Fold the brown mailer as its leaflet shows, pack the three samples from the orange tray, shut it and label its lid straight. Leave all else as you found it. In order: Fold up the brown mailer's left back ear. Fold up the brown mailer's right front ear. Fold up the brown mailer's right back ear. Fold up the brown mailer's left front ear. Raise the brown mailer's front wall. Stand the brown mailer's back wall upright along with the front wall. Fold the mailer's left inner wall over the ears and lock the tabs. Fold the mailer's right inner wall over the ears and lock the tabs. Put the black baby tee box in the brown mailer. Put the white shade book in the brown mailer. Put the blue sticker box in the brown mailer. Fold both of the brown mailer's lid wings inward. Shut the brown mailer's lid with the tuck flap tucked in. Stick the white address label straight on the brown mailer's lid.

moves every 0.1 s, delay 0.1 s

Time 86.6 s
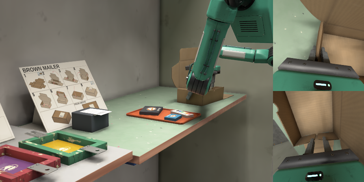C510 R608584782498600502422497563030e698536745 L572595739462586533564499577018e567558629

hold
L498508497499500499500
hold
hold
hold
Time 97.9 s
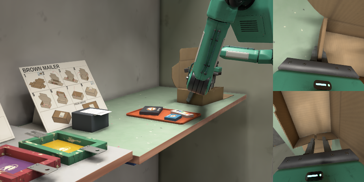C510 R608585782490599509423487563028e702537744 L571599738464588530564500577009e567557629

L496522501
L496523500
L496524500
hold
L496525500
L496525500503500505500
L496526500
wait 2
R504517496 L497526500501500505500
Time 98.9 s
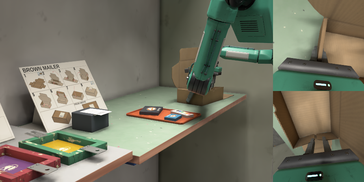C510 R608585782490599509423487563028e702537744 L571599738463587531564500577009e568558629

R504516496 L498526500499500505500
L499527500498499505500
L499527500498499504509
hold
L499527501499499504500
L499526501500499504500
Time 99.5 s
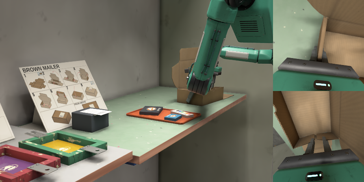C510 R607585781490599508423487563028e702537744 L571600738463588529565502576010e568557630

L499526501501499504500
L498527501502499504500
hold
L498527500
R505516496 L498528500
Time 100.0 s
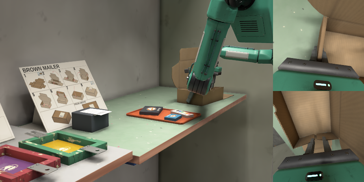C510 R607585781490599508423487563028e702537744 L571600738464588530565501576010e568557630

hold
hold
R500502501500500500500 L500502501500500500500
hold
L499502502
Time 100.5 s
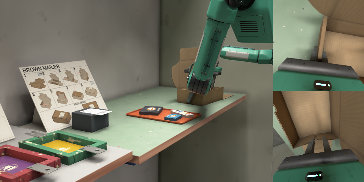C510 R607585782490599509423487563029e702537744 L572600738465590528565501576010e568558630

hold
hold
hold
hold
hold
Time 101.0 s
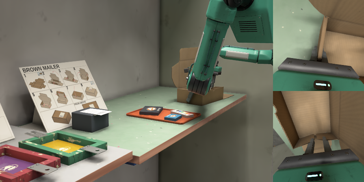C510 R607584783490599509423486563030e703537744 L572599739465589529565501576010e568558630

R501497497 L499504497501500501504
R501491498499502499495 L499504496
R502485500499506500500 L496504492
R504484501499510500495 L492504486
R507490502499514500500 L486504478501500502500
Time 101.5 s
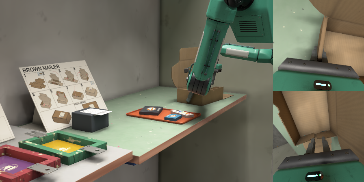C510 R608580783490599508427487567019e702536745 L571599738465589529564500576009e568558628

R509498503499517499495 L481504471
R510502504499519499500 L478504466502501502500
R510502504498519500495 L479504467502501503500e484500479
R510502505498520500500 L483504475502500503500
R510502505499520499497 L488506483
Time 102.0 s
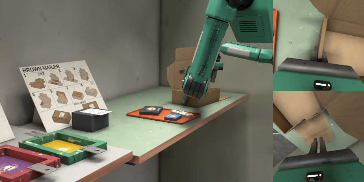C510 R613578785493600507453490587009e703537743 L562599724464588531565500576009e561559614

R510502505499519499500 L493510490
R510502504499519500497 L496514494
R510502504499520500500 L496514495
R509502504498520499500
R509502505498519499500
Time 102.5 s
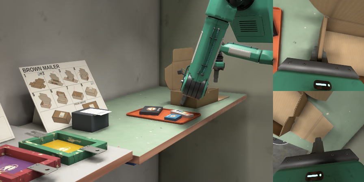C510 R619579789497600506487493599000e704539741 L561599722465589529564500577009e560559611

R509503505499519500500
R509506506499519500500
R509510507498519499500
R508516509498520499500
R508521510499520499500
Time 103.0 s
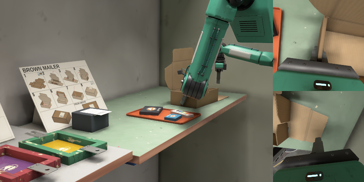C510 R623582793499600503523497597000e703542738 L561599722465589529564500577009e560559611

R507523510499519500500
R507523511499519500500
R507524511499519500500
R506524509499517499500
R504524506499512499500
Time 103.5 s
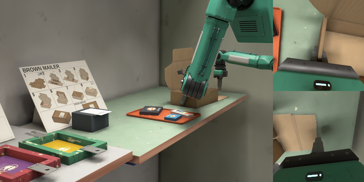C510 R627594799500600500556500583000e700544735 L561599721465589529564500577009e560559611

R502523503500508500500
R501518500
R500512499
R500507499
hold
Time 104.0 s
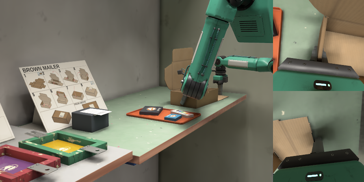C510 R628602801500600500564500577000e697546734 L560599721465589530564499577009e560559611

hold
R496507499
R491506498
R488506495
R486505492
R488503491
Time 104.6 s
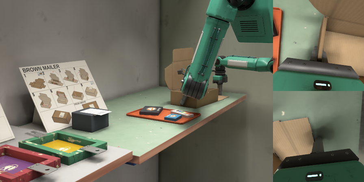C510 R627602801501600500564499577000e696546734 L561599721465589529564500577009e560559612

R491498493499499501500
R493490493496499504500
R493481492492499508500
R491476488488499511500
R488474486485500512500
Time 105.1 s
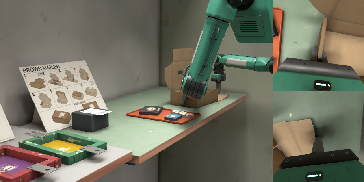C510 R624597799495600493563508577000e695545735 L560599721464589529564500577009e560559611

R484477482484500513500
R481482477485500513500
R478490473485500513500
R475500470487500512500
R475504469495502511500e487511484
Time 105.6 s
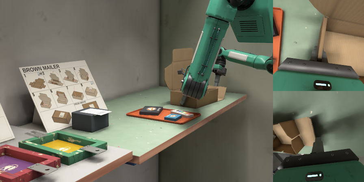C510 R618586792476592470559538571000e693546734 L560599721464589529564500577009e560559611

R477500472504505510500
R478505472511506508500
R480511474516506506500
R484515479517506505500
R489513485515505504510
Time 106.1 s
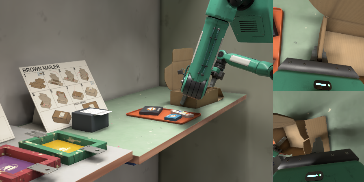C510 R607589778459589481558542570000e693555718 L560599721464589529564500577009e560559611

R502493501508502501500
R516473516501499498535
R527467527497498497500
R531474528496499498500
R528483523497499500500
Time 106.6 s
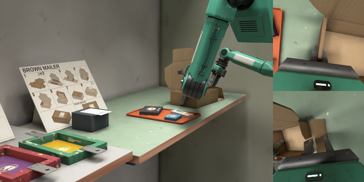C510 R611583781458590492560534573038e699555717 L560599721464589530564500577009e560559611

R522491515497499501500
R512496507
hold
hold
hold
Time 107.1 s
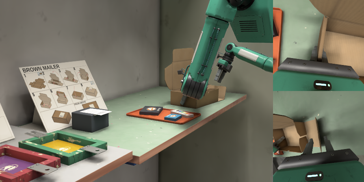C510 R620578789457590488559538572038e703552722 L560599721465589530564500577009e560559611

hold
hold
R499501499
hold
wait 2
R498507498
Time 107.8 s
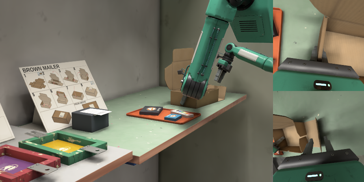C510 R620578789457590488559538572038e703552722 L560599721465589530564500577009e560559611

R495514498499501501492
R491523496
R487531495499500502500
R484536493
R484535493500500500492
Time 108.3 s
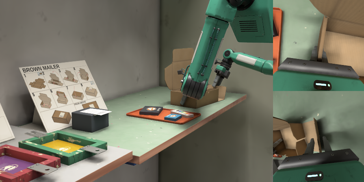C510 R616588788455588486558541571030e701553720 L560599721465589530564500577009e560559611

R487525495501500499500
R492513497502500499492
hold
hold
R500500499
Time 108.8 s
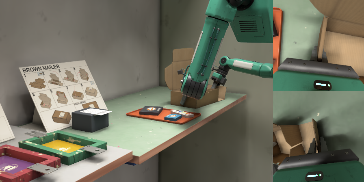C510 R611597786456589487558539571014e697555718 L560599721465589530564500577009e560559611

R500501499500500499494
hold
R499500499500500500497
hold
hold
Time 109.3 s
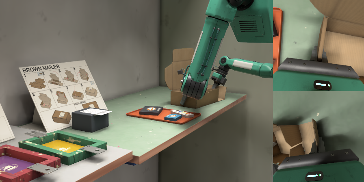C510 R611597786456589487559539571003e697554718 L560599721465589530564500577009e560559611

hold
R499500498500500500497
hold
R499497498502500499500
R498491497505500496500
R496485495509500493500e494498505
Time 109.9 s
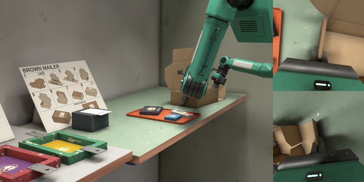C510 R611596786458590489559536572002e697554718 L560599721465589530564500577009e560559611

R494480492512500491500
R492479490511500491500
R491483489509499493500
R490487489508499494500
R490489489508499494500
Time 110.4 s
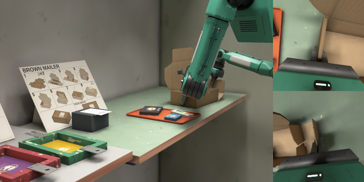C510 R609587784472596506564513576002e696554718 L560599721465589530564500577009e560559611

R489488487509499492500
R486487482511499490500
R483488479511499491500
R483492479507499494500
R484497480504499497500
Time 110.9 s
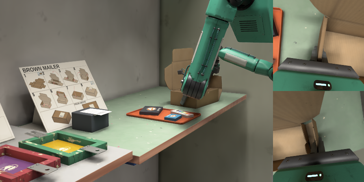C510 R603579777488596526564488576002e691554719 L560599721464589529564500577009e560559611

R485500482502499498500
R487503484
R489506486500499500500
R493507490
hold
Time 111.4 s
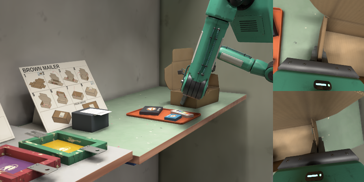C510 R597576770492595532563480575002e685555718 L560599721464589530564500577009e560559611

R500507499498499501524
R503505502497500502500
R508502509494500505515
R517500517491500509500
R523501521489500510504
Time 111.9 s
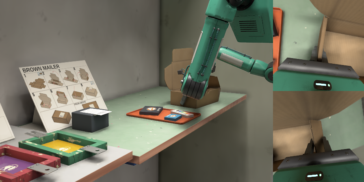C510 R598577771489596527563485576030e686555717 L560599721465589530564500577009e560559611

R522501520488500510500
R520494515489500509500
R518483510491500508500
R517476508492500507492
R516475510493500507500
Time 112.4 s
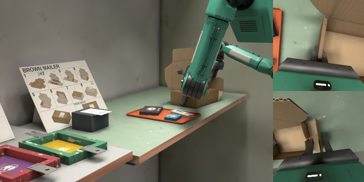C510 R609574780473596507563512577034e695554720 L560599721465589530564500577009e560559611

R515482516492500507500
R514493522490500508494
R511501523491500507500
R508504517493501505500
R504503509496501503500
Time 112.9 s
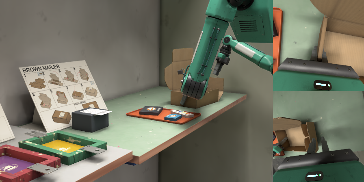C510 R617567790460591492560533573020e698551725 L560599721465589530564500577009e560559611

R501501503
hold
hold
hold
R495517492496500505500
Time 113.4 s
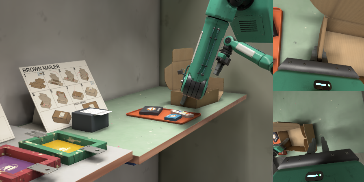C510 R618567793457590489559537571020e697550726 L560599721465589530564500577009e560559611

R490531486493500509516
R488536482492501510500
R487531483494503511537
R485524481497504511500
R483516478499505510509e490510478
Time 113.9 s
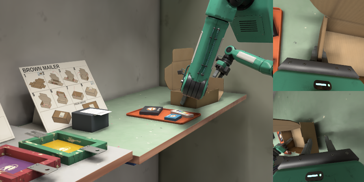C510 R613581786443579480553555565058e696556715 L560599721465589529564500577009e560559611

R482509476502505508500e490510475
R481504475505506507500
R480500475507505505500
R479498474508504502494
R479496475508502498500
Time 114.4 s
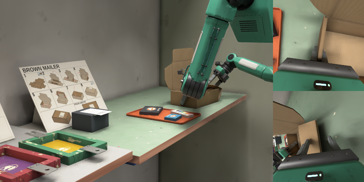C510 R604584775431572490551558563066e694561700 L561599721465589530565500576009e560559611

R480495476508500494500
R482497479510500491500
R485501484513500489500
R490509490514499488500
R496517495514499487493
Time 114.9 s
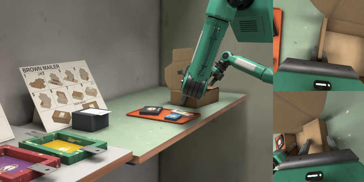C510 R595582764439579505558540571060e691563692 L560599721465589529564500577009e560559611

R499521498514500487500
R500521499514500488497
R501520500514499488500
R502519501514499488500
R504516502513499489500
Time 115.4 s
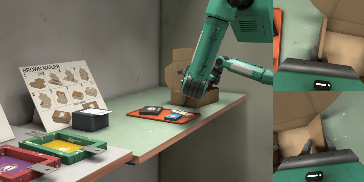C510 R594591764458586527563507577050e691563690 L560599721465589529564500577009e560559611

R504513503511500491496
R505509505507500494500
R505504506503500497478
R506503507
R507503509500500500490
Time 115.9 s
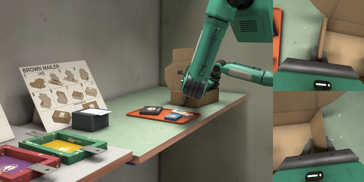C510 R596596765469586541563486577044e692563689 L560599721465589529564500577009e560559611

R506503509499500501490
R506503508497500503490
R505502507494500506500
R504502506492500509500
R504502507495499508490
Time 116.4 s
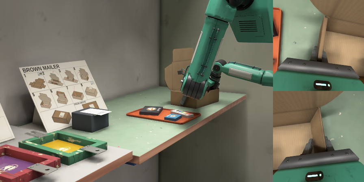C510 R596596765468587537564492576040e692563690 L561599721465589530565500576009e560559612

R504502508499498505490
R504503508501498503490
R504502508501498503490
R504502508502499503490 L496512495
R504502508502499503490
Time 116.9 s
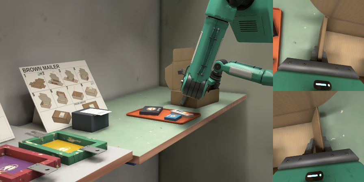C510 R596596765464588531564500577031e692563691 L561599722465589530565500576009e560559612

R503502507503498503490
R503502506503498502490
R502502506503498502490
R502502505503499502490
R502502505504499502490
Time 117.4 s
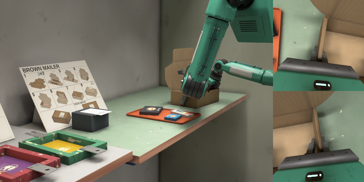C510 R597596766464588530564501577022e692563691 L561599722465589530565500576009e560559612

R501502504504498502490
R501502504503498502490
R500503503503499502491
R500502503504499502492
R499502502504499502493
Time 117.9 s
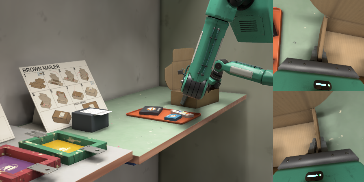C510 R597596766463588530564501577015e692563692 L561599722465589530564500576009e560559612

R499502502503499502493
R499502501503499502494
R499502501504500502494
R499502500504500502495
R498502500503500502495
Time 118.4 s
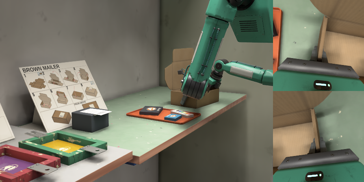C510 R597596767463588530564501577010e693563692 L561599721465589530564500577009e560559611

hold
hold
hold
hold
hold
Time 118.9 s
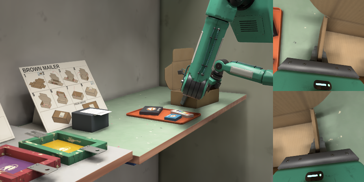C510 R597596767463588530564501577008e693563692 L561599721465589530564500577009e560559611

hold
R499506499
R499510499
R499514499
R499517499
